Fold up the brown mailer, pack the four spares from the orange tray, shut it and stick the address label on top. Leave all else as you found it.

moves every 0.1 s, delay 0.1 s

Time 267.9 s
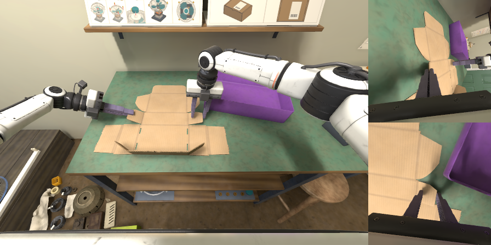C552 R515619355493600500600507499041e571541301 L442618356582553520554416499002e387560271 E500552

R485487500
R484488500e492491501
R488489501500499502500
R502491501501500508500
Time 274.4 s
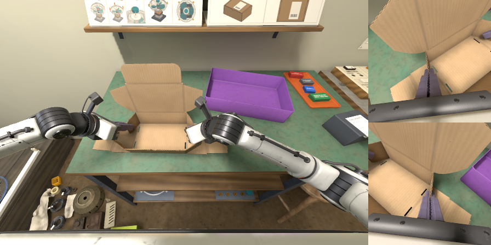C552 R506618336481578560594498533002e587588272 L447617336523579557594499465002e373559250 E500552

R499501499497496500500 L498506500500504503500
R506501503498477501500 L491506503501523503500
R507500505499472501500 L490506505502528503500
R506500505500473500500 L492506505502527503500
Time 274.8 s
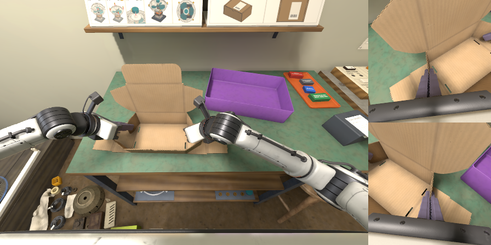C552 R508618337468578554585498553002e596584271 L444617337535578552584499445002e370554247 E500552

R505500505501473500500 L493506506502527503500
R503499504501478500500 L495505505502522503500
R500498502500489500500 L498504502501511503500
R498499500
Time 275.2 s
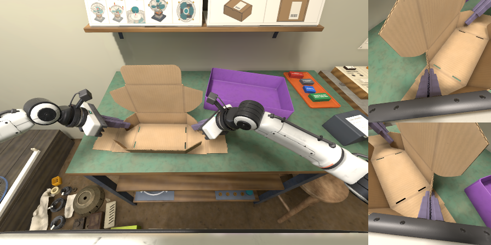C552 R511618338454578543566497575002e605577270 L442617339549576542564501423002e370552247 E500552

hold
hold
R498499500500499501538 L501504499500502503538
hold
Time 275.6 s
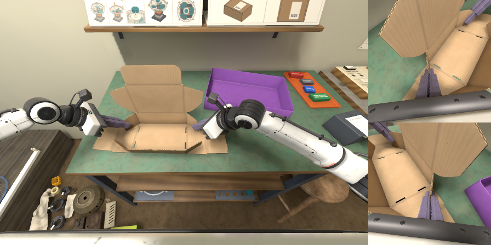C552 R511618338454577543565497576002e605577270 L442617339549576542564501423002e370552248 E500552

L501503499500501503500
hold
hold
L500501500
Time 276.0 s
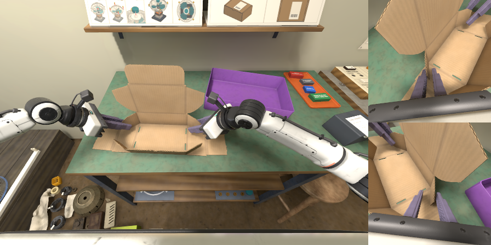C552 R510618338453577543565497576040e605577270 L442618339548577542563502423038e371552248 E500552

hold
hold
R503495497 L497495497
R509485491 L490485492
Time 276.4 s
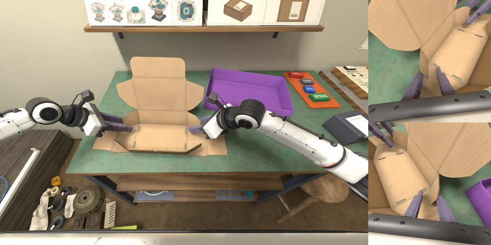C552 R511617337453577543565497576040e606576270 L442617338548578541563502423040e370552247 E500552

R514476487 L485476487
R516473485 L483472485
R514478487 L486477488
R507490493 L494489494
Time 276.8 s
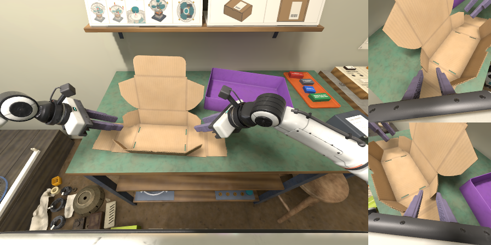C552 R517606332453577543565497576040e613571267 L435606333547578542563503423040e366544240 E500552

L499498499
hold
hold
hold
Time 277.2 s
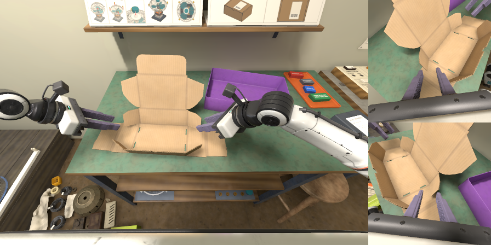C552 R518606331453577543565497576040e613571267 L435606332548578542563503423040e366543239 E500552

hold
R511495492496497495540 L492497501499510496540
R522489484492493490540 L485493501499519491540
R524491482491489489540 L484492501500523491540
R514509487494479493540 L488506498500527499540e511521523
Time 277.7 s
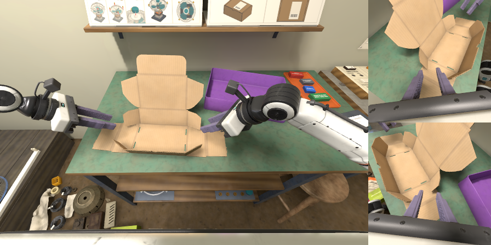C552 R524603327458584534559497581053e616565269 L430604333560574531548497412043e367546242 E500552

R504528494497469498540 L494523495500530508540
R497540499498465501500 L499539493499531516527
R492542501499467501500 L503544493500529520500
R481530502500479499500 L516533495501517516500
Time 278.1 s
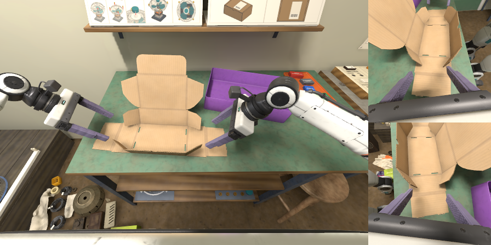C552 R525616325451587508517500598103e613567270 L428615330557582502505499400103e375555257 E500552

R470515502500493496500 L528516497501505510500
R468505501500499491500 L531506497501500509500
R471502502500500488500 L529502498501500511500
R473501502500501490500 L528501499500500510500
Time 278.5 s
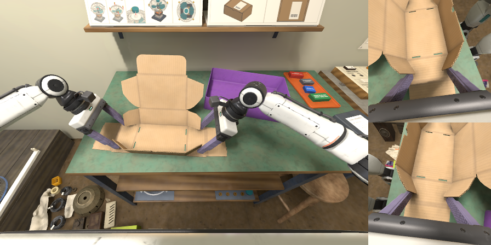C552 R513622325458591501504501600103e599569281 L440622329542591498495500400103e380557263 E500552

R473501501500501494500 L528501498500500506500e511500515
R473501501 L527501498
R474500501 L525501498
R476499501 L525500498
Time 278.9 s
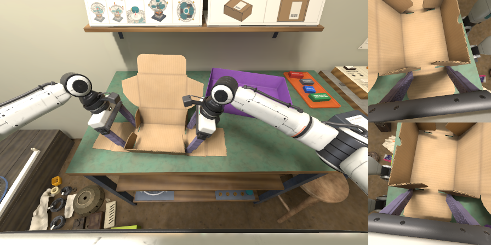C552 R503623326467594501505500600103e588569287 L449623328532595498495500400103e384558269 E500552

R484499500 L518500499
R504499500 L498499500
R523498499 L478498501
R537496498500500500500 L463497502
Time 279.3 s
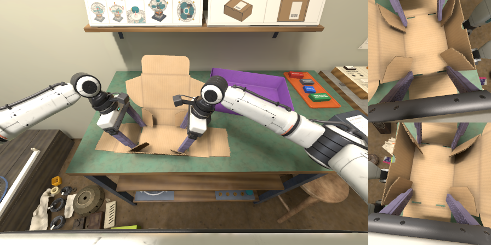C552 R500622326466594502505500600103e589569286 L452622328534594498494500400103e384558268 E500552

R539494497 L462494502
R524496498 L476495502
R508499499 L492498501
L499501500
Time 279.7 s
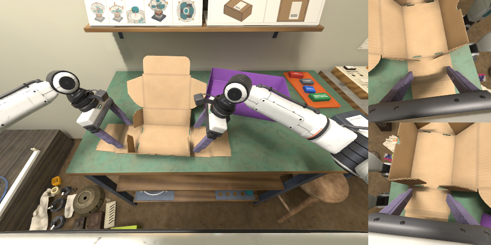C552 R512621325465594502505500600103e598568283 L440621329535594498495500400103e380556264 E500552

hold
hold
hold
hold
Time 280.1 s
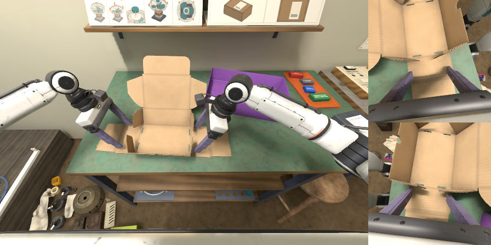C552 R513621325466594502505500600103e598568283 L440621329535594498495500400103e380556264 E500552

hold
hold
R521490499499504492460e506487504 L480490501500495508460
R539483498497511485460 L461482503498488516460
R535487498494527488460 L465487503495474513460
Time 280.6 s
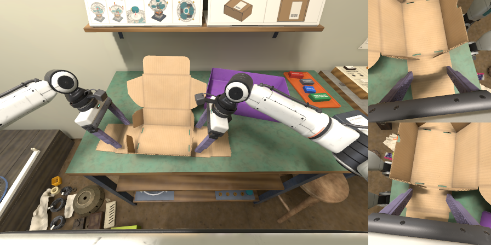C552 R519618325474596502510500599103e600563284 L434618329527596499500499400103e379552264 E500552

R524497499492541494500 L477497502494460507500
R518501500492546497500 L481501501494453504460
R517501499493547497460 L482501501493452503477e496496496
R518501499493548497477 L483501501493452503500e498496499
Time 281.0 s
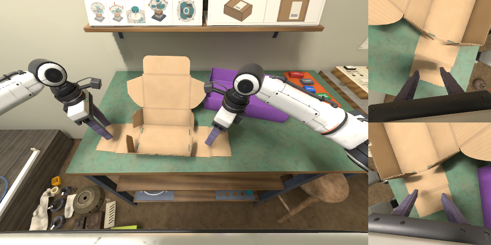C552 R529616324484599503566508575063e602564282 L423616330516599502558493419062e377551262 E500552

R518501499493548497500 L483501501493452504500e499497500
R517501498492548497500 L482501500493452504500
R516501499493544498500 L483501500494456504500
R510501499496527498500 L490501500496473502500
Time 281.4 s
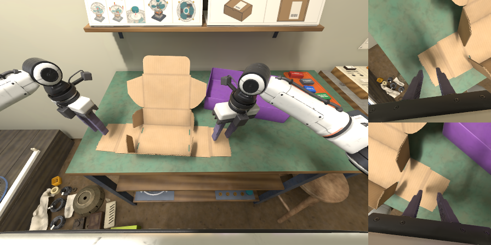C552 R537616324491600501599509511040e603566280 L415616330509600500597491479040e377550262 E500552

R504500499499509499500
R499500500500501500500 L500500501500499500500
hold
hold
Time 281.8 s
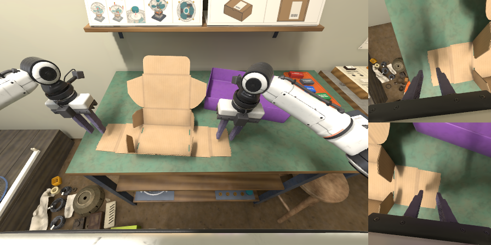C552 R539616324492600500600508495040e603567280 L414617330508600499600492495040e377550262 E500552

L500500500500500500500
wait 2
R508505501 L507505497500499500500
R514510501500499500500 L513510495
R510513500 L510513496
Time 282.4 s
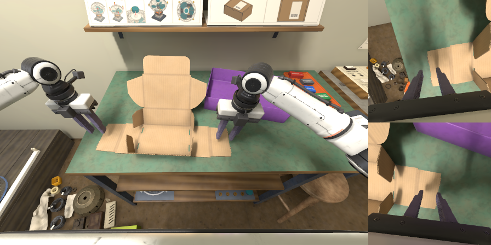C552 R541618324492600500600508495040e605567278 L416618329508600500600492496040e377551262 E500552

R503513500 L504513498
R500513500 L500514500
R500512500 L500512500
R498508500 L503507500
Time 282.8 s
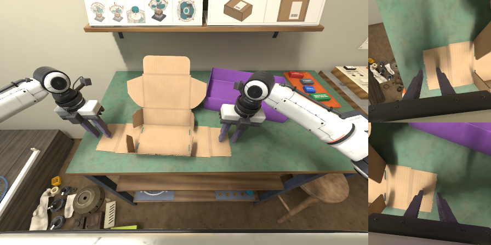C552 R543624324492600500600508496040e605569277 L417624329508600499600492496040e378553262 E500552

R495502500 L505502500
R492501500 L508502500
R491501501 L510502499
R493501501 L509502499
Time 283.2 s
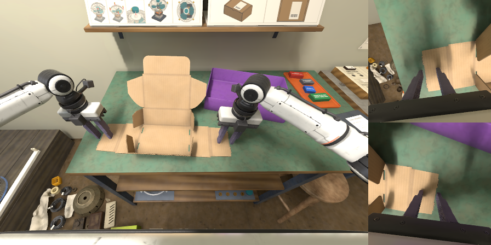C552 R541625324493600500600507496041e603569278 L419625329507600500600493496040e378554263 E500552

R496500500e500497502 L505501500
R496495500500499503500 L504496500500500497500
R495488500500499506500 L505489500500500494500
R494482500501500510500 L507483500500500490500
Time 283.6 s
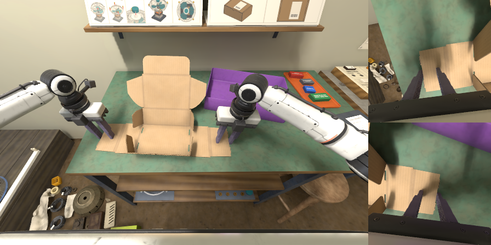C552 R540623324491600500600509496041e605568278 L420623329508600500600492496041e378553262 E500552

R492480500501500513500 L509480500499500487500
R489480500501500516500 L512481500499501484500
R487483500501499519500 L513483499499501481500
R486489500501499519500 L514489499499500481500
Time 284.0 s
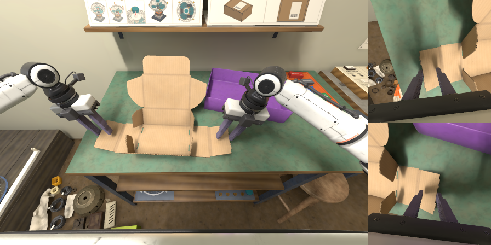C552 R539615324473596501596527496042e611567273 L422615329527596499596473496041e375552259 E500552

R489497500501500518500 L511496500499500482500
R494499501501500517500 L506500500499500483500
R496500501500500515500 L504500500500500485500
R498500501500501509500 L502500500500500491500
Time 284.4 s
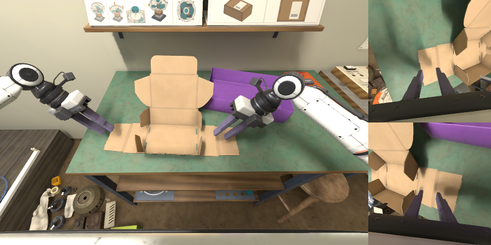C552 R534613324448586502586552497040e615570265 L426614328551586497586449497040e375554256 E500552

hold
hold
hold
R500500500500500500460 L500500500500500500460
hold
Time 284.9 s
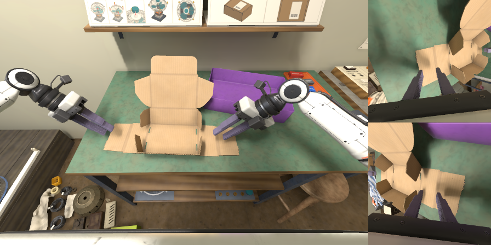C552 R534614324444583502583556496040e616571264 L426614328556583497583444497040e375555256 E500552

hold
hold
hold
hold
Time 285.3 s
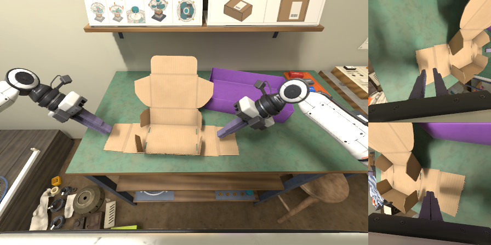C552 R534614324444583502583556496000e616571264 L426614328556583497583444497000e375555256 E500552

hold
hold
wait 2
R511502500500499491540 L499502501501500509540
R522503501499499482500 L499503501501500518500
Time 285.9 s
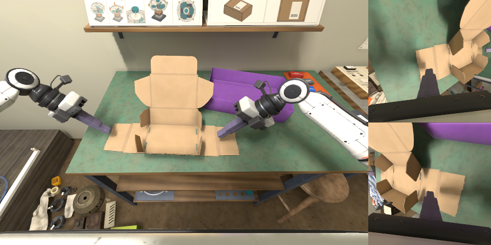C552 R536614324449586502586551497000e616570265 L426614328551586498586449496000e375554257 E500552

R526503501499500479500 L499503501501499521500
R526503501499500478500 L498503501501499521500
R525502500499500479500 L497502500501500521500e507494515
R524504501499500480500 L498504500500500520500
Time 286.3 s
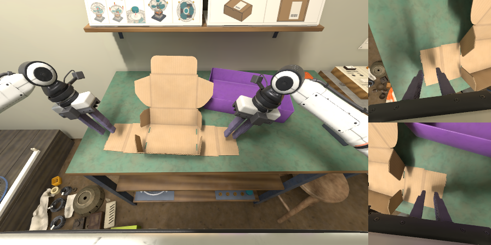C552 R547615325479598501598521496040e613565272 L425615329521598499598479497040e377552262 E500552

R514513500499499486500 L499512501500500514500
R504522500500499493500 L501522500500500506500
R499523500500500498500 L500523499500500502500
R499517500 L500517500
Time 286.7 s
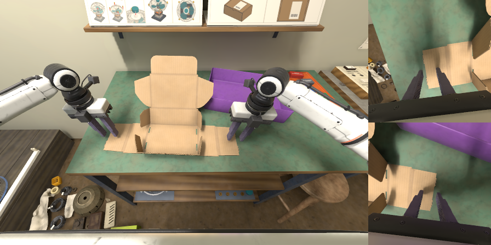C552 R551623325492600500600508497040e610566274 L425623329508600499600492497040e380554265 E500552

R500509500 L501509500
R500503500
hold
hold
R496502500 L504502500
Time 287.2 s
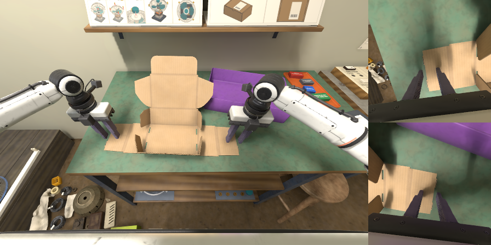C552 R551625325492600500600508497040e610567274 L425625329507600500600493497040e380555266 E500552

R493501501 L507502500
R490501501 L509502499
R491501500 L510502499
R493501500 L508502499
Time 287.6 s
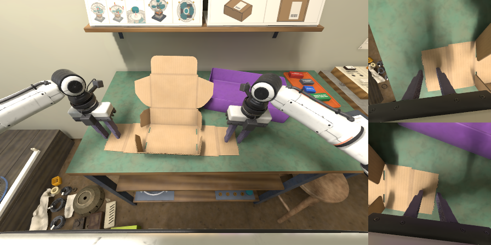C552 R548625326493600500600507497041e608568275 L427625329506600500600494497040e381555267 E500552

hold
hold
R496499500 L505499499500500497500
R496496500500500503500 L505497499500500496500
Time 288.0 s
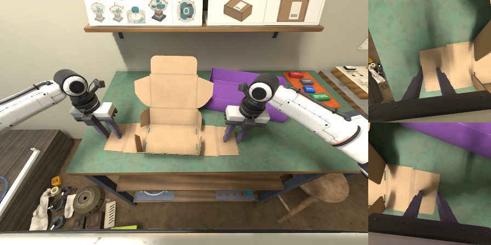C552 R548625325493600500600507497041e608568275 L427625329506600500600494497041e381555266 E500552

R496492500500500505500 L505493500500501495500
R496489500501499506500 L505489500500501494500
R494485500501499509500 L507485500499500491500
R492483500500500511500 L508483500499500489500
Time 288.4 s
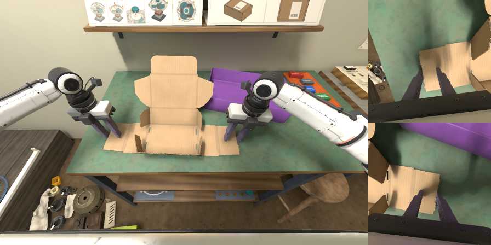C552 R548621325488599501599512497041e610567273 L428621329512599500599488497041e380554265 E500552

R492488500500500508500 L507488500
hold
L505499500
hold
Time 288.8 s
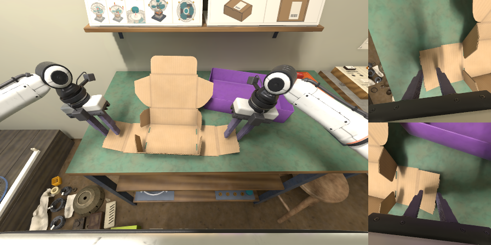C552 R547617326481598501598519497041e612566273 L428618329519598499598481497041e379553264 E500552

R495499499500499503500 L505498500500500497500
R493494499500499507500 L507494500500500493500
R491490500501500511500 L509490500500501488500
R490489500501500514500 L511489499500501486500
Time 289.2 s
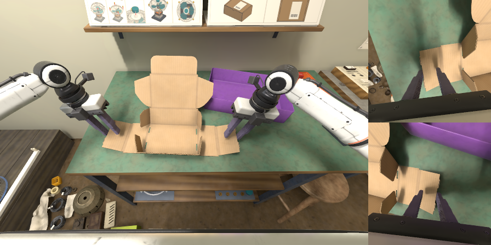C552 R547616325476597501597524497041e613566271 L429616329524597499597476498041e378553262 E500552

R489490500500499515500 L511490500500500485500
R489495500500500515500 L512495500499500485500
R488500500501500515500 L512501499499501485500
R487505500501499515500 L513505499499501485500
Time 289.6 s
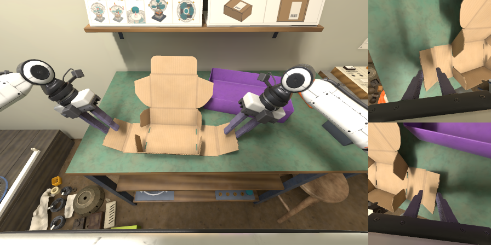C552 R545612326459591502591541497042e617567266 L430612329541591499591459498042e376554259 E500552

R486507500500499515500 L514507499499501485500
R485507500500499512500e503506491 L516507499499501488500
Le501504499
L517507499
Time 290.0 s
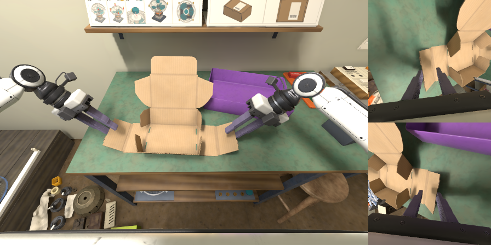C552 R546612326448585502585552497042e620567263 L430612330552585499585448498042e375554258 E500552

hold
R484505500500500505500 L517506499500501495500
R486503500500500501500 L514504499500501499500
R488501500500499496500 L512502499499501504500
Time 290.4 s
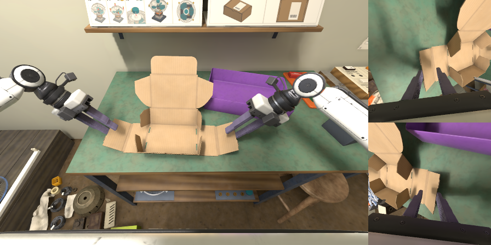C552 R546612326449586502586551497042e619566263 L430612329551586499586449498042e375554258 E500552

R486497500499499493500 L515498499499501507500
R483494500499499491500 L518494499500501508500
R481494500500499490500 L521493499501501510500
R480495500500499488500 L521495499501500512500
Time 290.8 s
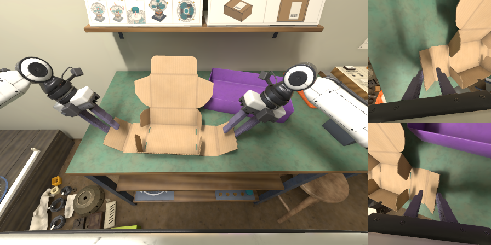C552 R542609326465594501593535497041e613564272 L433609329535593499593464498041e377552263 E500552

R480497500499500489500 L521497499500500511500
R480498500499500491500 L520499499500501509500
R481501500500500492500 L520501499500501507500
R484501500500499495500 L518502499500501504500
